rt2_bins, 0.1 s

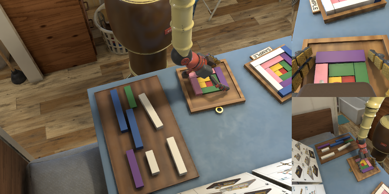R 546 9 32, 32 62 -71, 89 -46 0, 130. Camera 966 -683 1046, -46 30 -84, 62 78 -6

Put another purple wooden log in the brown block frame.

0 128 128 132 128 128 128 4
